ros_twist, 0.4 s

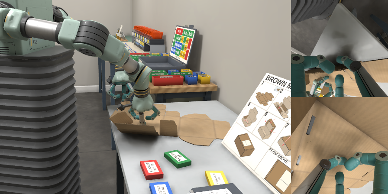R 530 10 5, 4 23 -97, -1 97 23, 18, tips 0 12 138, 17 10 108, -16 10 108. L 398 196 38, 13 -34 -93, 5 94 -34, 9, tips 0 0 147, 17 -10 109, -16 -9 108. Base. Camera 703 -1127 478, -14 95 -29, 99 15 2

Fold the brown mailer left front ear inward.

right_twist: {linear: {x: 0.000, y: 0.000, z: 0.000}, angular: {x: 0.00, y: 0.00, z: 0.00}}
right_gripper: {position: 0.018}
right_thumb: {thumb_x: 0.000, thumb_y: -0.023, thumb_z: 0.009}
right_index: {index_x: 0.000, index_y: 0.000, index_z: 0.000}
right_middle: {middle_x: 0.000, middle_y: 0.000, middle_z: 0.000}
left_twist: {linear: {x: 0.002, y: -0.001, z: 0.000}, angular: {x: 0.00, y: 0.00, z: 0.00}}
left_gripper: {position: 0.010}
left_thumb: {thumb_x: 0.000, thumb_y: 0.000, thumb_z: 0.000}
left_index: {index_x: 0.000, index_y: 0.000, index_z: 0.000}
left_middle: {middle_x: 0.000, middle_y: 0.000, middle_z: 0.000}
cmd_vel: {linear: {x: 0.000, y: 0.000}, angular: {z: 0.000}}
